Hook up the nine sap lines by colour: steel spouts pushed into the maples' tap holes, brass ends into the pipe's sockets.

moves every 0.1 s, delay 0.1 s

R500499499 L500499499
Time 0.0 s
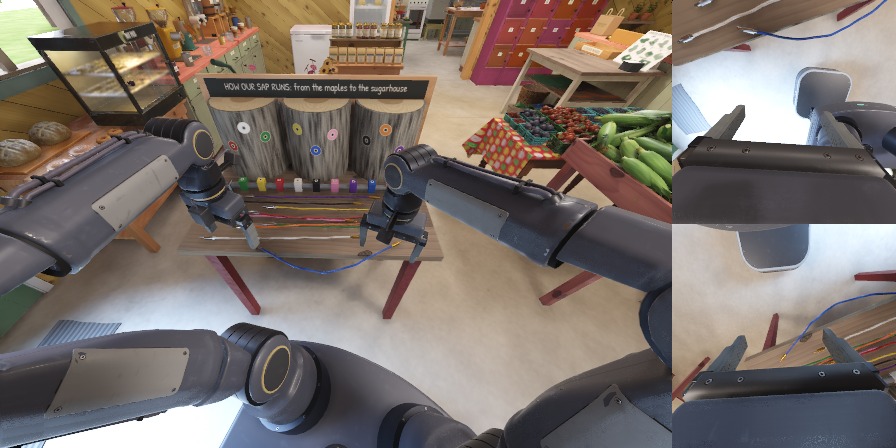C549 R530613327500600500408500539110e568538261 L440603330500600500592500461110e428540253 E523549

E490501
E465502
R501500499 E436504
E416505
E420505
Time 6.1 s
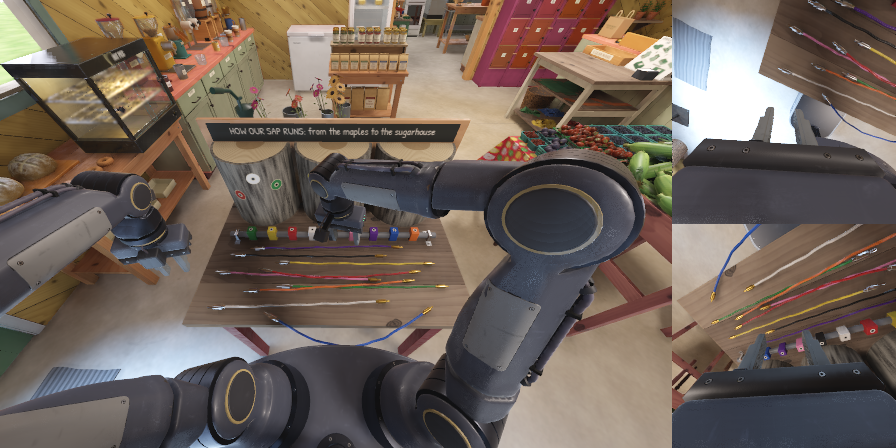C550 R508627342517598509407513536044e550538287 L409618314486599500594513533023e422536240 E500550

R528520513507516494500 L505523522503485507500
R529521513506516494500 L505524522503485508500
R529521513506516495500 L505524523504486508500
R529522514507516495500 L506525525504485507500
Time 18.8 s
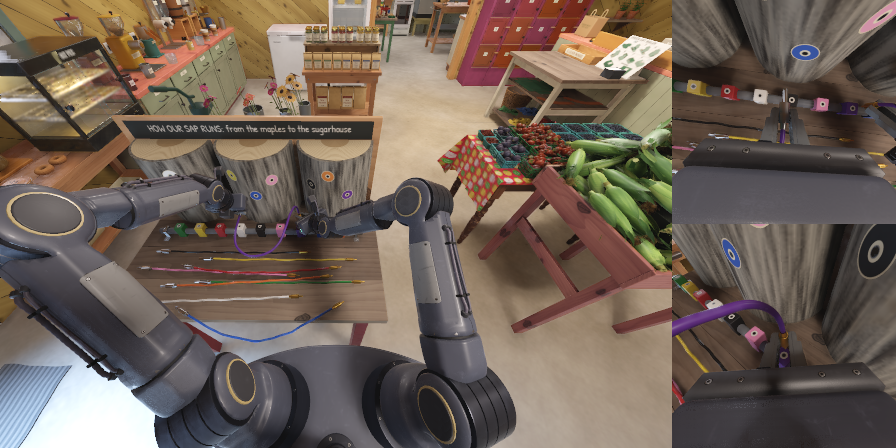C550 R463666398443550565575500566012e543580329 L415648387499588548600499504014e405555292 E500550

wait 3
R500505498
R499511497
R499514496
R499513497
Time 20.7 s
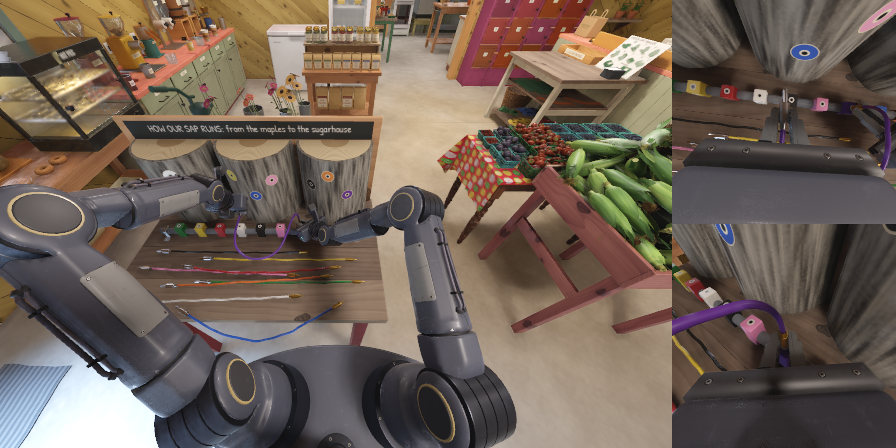C550 R462675398442550565575500566012e542588332 L415648387499588548600499504014e405555293 E500550

R502514496497500498500
R503519496495500497500
R503523495
R503526494494499496500e492509502
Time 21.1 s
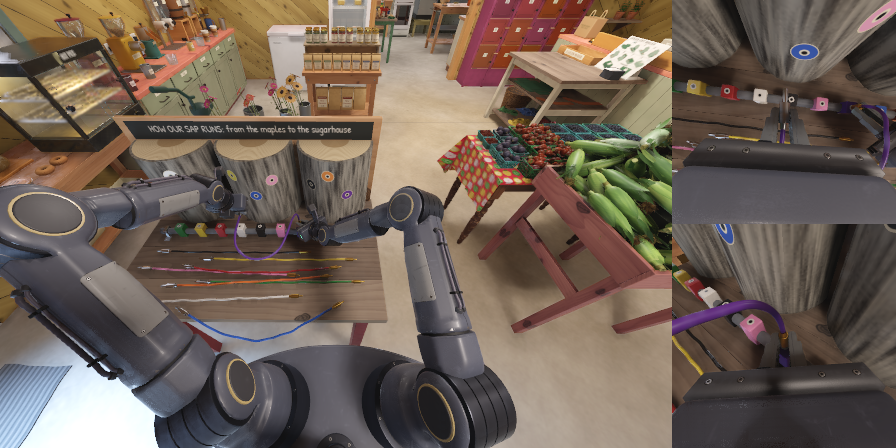C550 R462675398443550565575500566012e542589333 L415647388499588548600499504014e405555293 E500550

R504529494e490508501
R504528494493499495500e490507501
hold
hold
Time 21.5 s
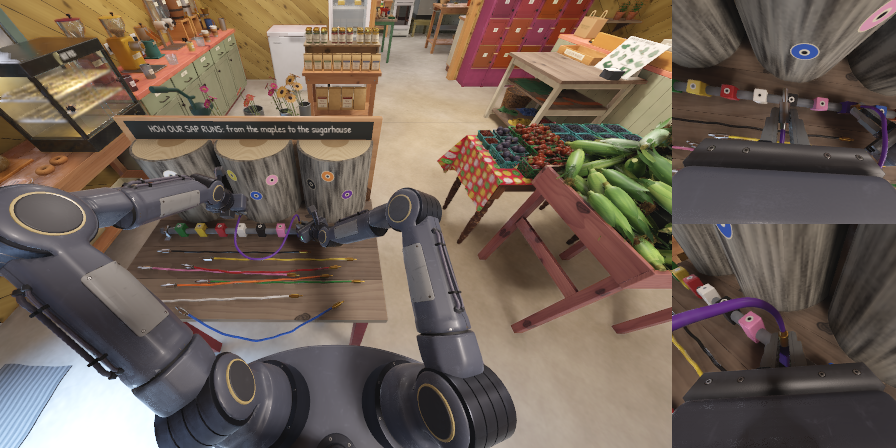C550 R462677398442550564574500567012e541590334 L415648388499588548600499504014e405556294 E500550

hold
R502510496497500498500
R501500498500500500500
R501497499
R501497499500500500514
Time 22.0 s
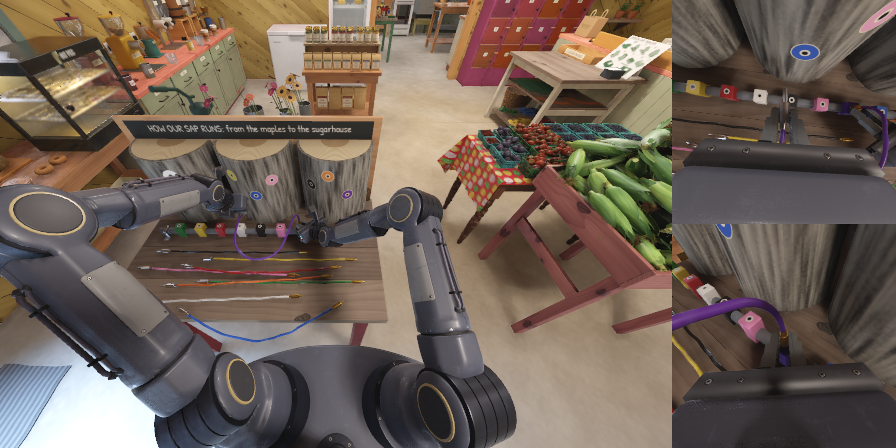C550 R462677397442550564574500567012e542589332 L415648387499588548600499504014e405555292 E500550

R501498499
hold
hold
R502498498
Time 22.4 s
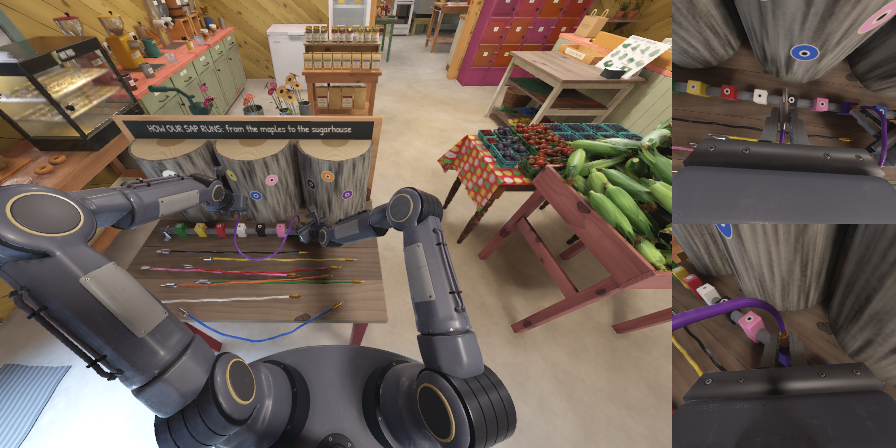C550 R462677397442550564574500567021e542589333 L415647387499588548600499504014e405555292 E500550

R503498496
R506496494
R509493489
R512489486500500500497
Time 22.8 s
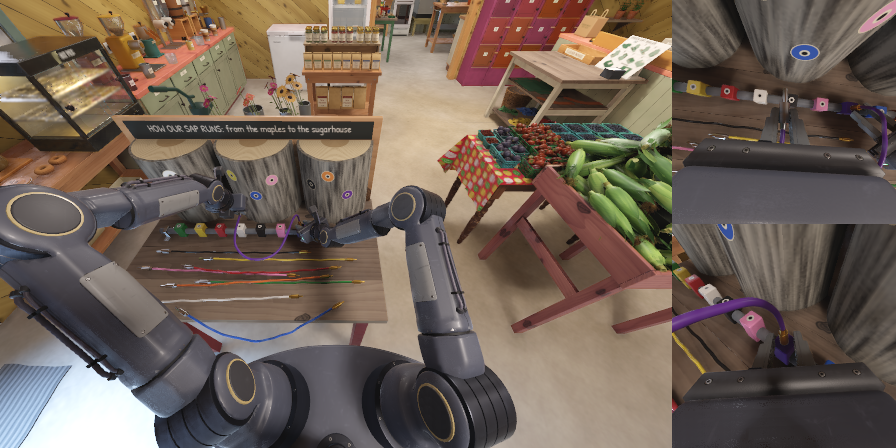C550 R464676396442550565575500567026e543588332 L415648387499588548600499504014e405555292 E500550

R511485488
R508481491
R508472490e506474488
R511462487e509465482
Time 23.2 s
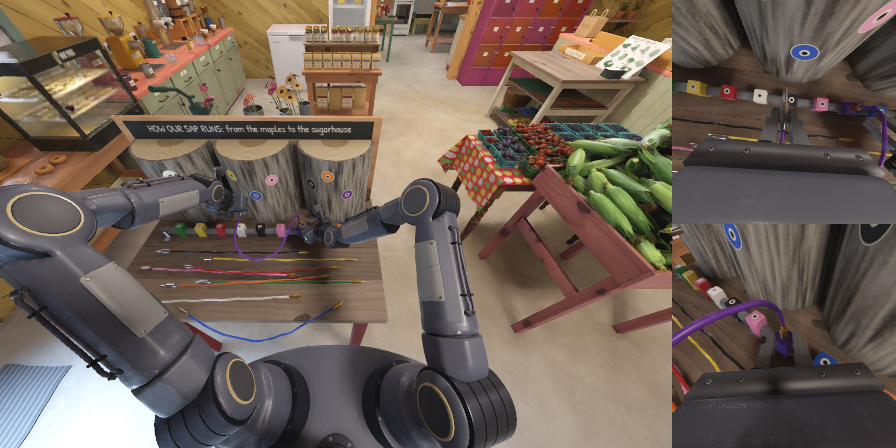C550 R468669391442550564575500567023e547582330 L415648387499588548600499504014e405555292 E500550

R513455485e513461477
R516452483e516459473
R522459479499499498500e518461470
R531468475497498495500e522463468
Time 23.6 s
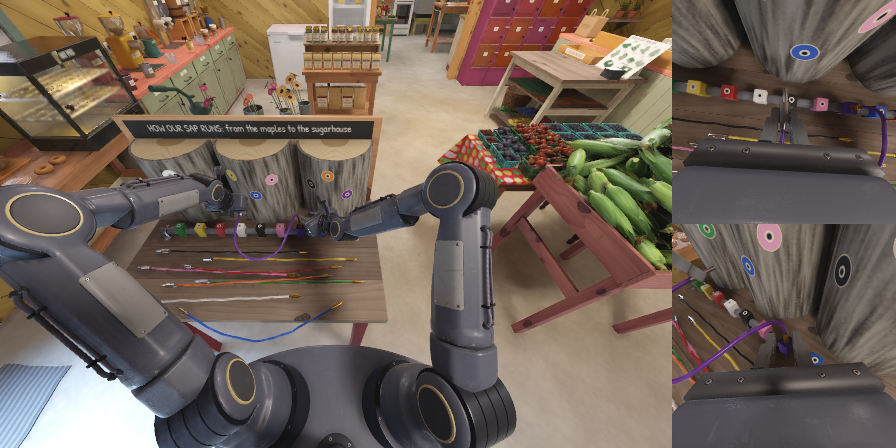C550 R475648384443551564574499567023e554561317 L415647387499588548600499504014e405555292 E500550

R539483471496496492500e525471469
R544494469495495490500e527476471 L502499499
R546501468494495489500 L508500499500499500500
R548502467494495489500 L517499499500498500500
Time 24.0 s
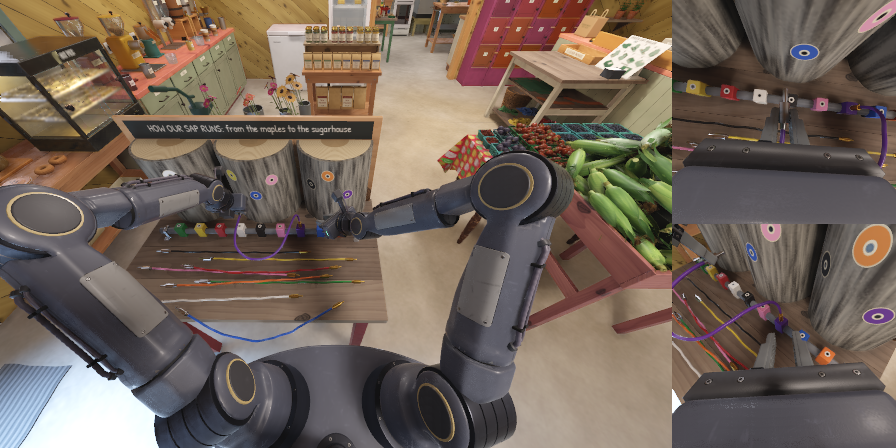C550 R489644373446561558570495571023e562552307 L415647387499588548600499504014e405555292 E500550

R548503466494495489500 L529500499500497501500e514497508
R547502467495496489500 L538499500501497501500e519496511
R547501467495495488500 L546501500500496500500
R547501468494495488500 L550500500500496500500
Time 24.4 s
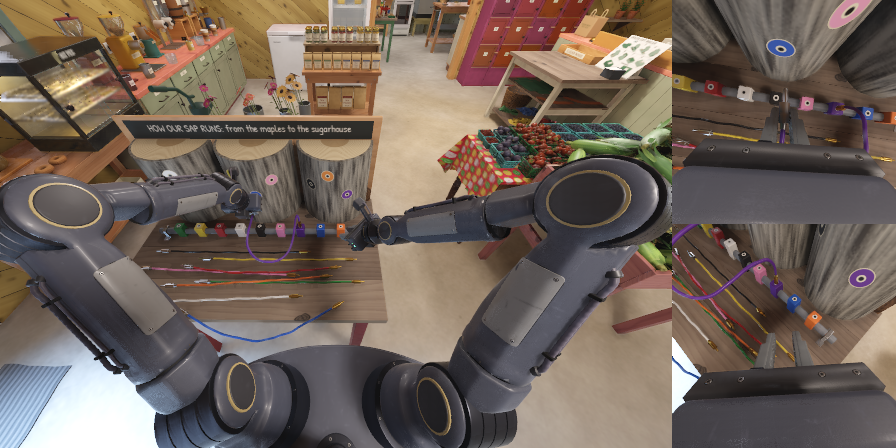C550 R509645359453573550565490576023e572545294 L428648387497588548600499508014e411553295 E500550

R547502467494495489500 L553500500500496500500
R547502467494495489500 L553500500501496500500
R544501469494496489500 L553500500501495500500
R538500474495496491500 L551501500501495500500
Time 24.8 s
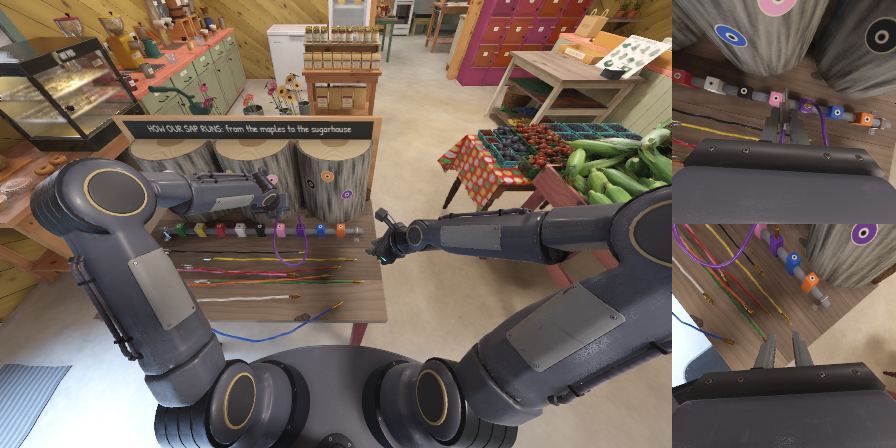C550 R528645346462583540557487581023e580541278 L449648388494587548599499514014e423551302 E500550

R529500480496497493500 L551501501501496500500
R519500487498498495500 L551501500500496500500
R509500493 L551500500500496500500e532508515
L551500500501496500500e532509514
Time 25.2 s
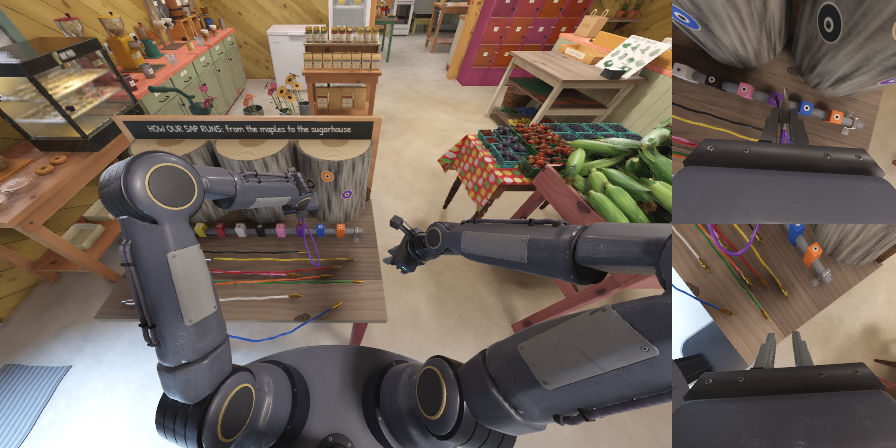C550 R539646339469588535553485584023e581538268 L471649388490587548598499521014e437552308 E500550

L551500500501496500500e534510513
L552501500501496500500
L550501500500496500500
L551500500500496500500
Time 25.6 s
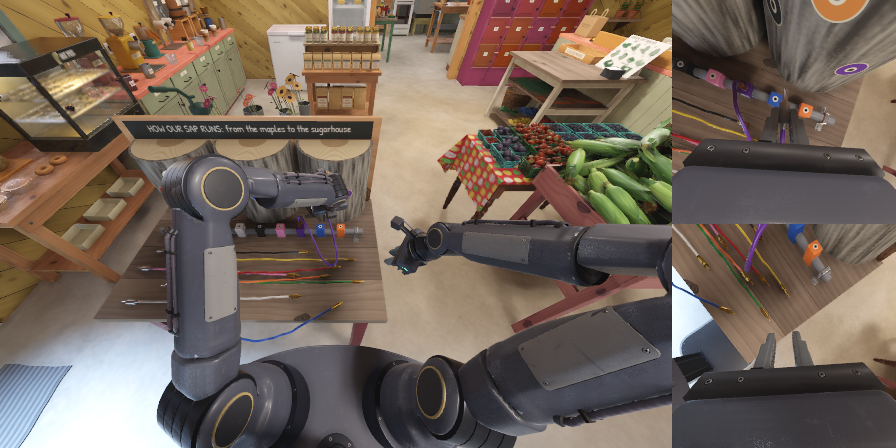C550 R539646339469588535553485584023e581538268 L493649389487587548596500527014e452556313 E500550

L550500501501496500500
L548501503501496500500
L537504513501497500500
L522506522501498500500
